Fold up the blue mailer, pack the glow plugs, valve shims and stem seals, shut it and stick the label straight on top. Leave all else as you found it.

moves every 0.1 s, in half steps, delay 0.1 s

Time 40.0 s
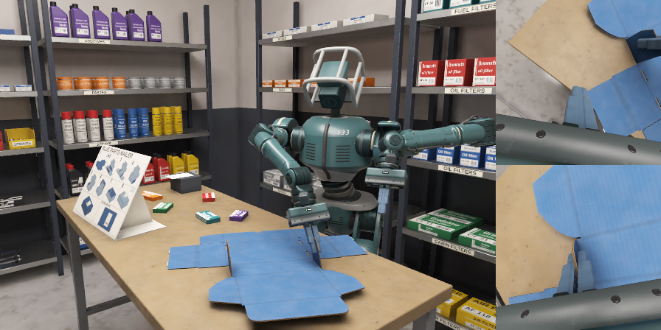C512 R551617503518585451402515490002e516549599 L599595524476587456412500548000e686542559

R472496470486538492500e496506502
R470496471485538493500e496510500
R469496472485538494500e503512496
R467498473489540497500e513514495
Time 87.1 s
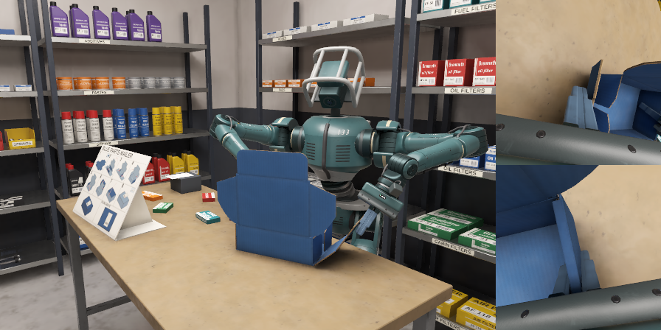C512 R503623547482592466413501548009e478543626 L577602503443580483422454542000e672547549

L477482504490504482540
R500502500 L472478511489500481540
L463476520487500480540
L458478523487500480533e444454494
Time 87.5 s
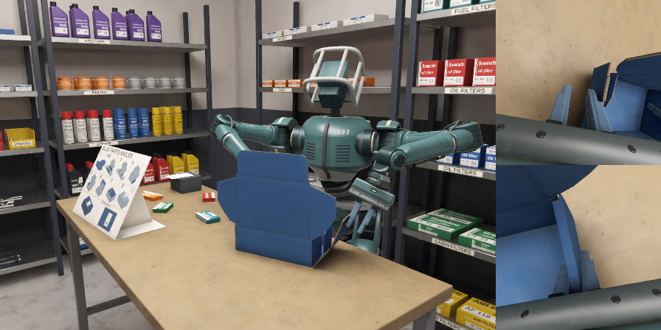C512 R503623547481592466413500549009e478543626 L572598504454586478418468547032e664541547

L453482526488500479500
L447486529489500481500
L442496532492500486500
L437506535495500491500
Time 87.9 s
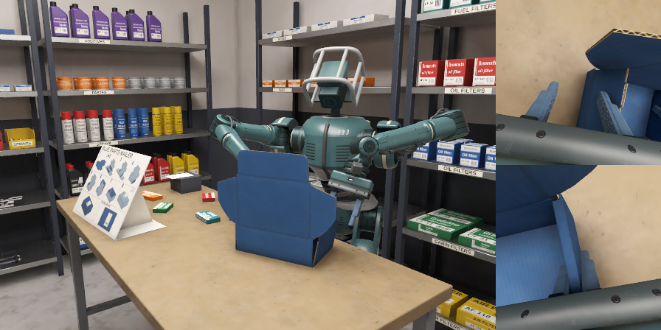C512 R503623547482592466413501549009e478543626 L561595510466589471415484549060e650533546

L442524532
L450540530
L462548523
L472552515
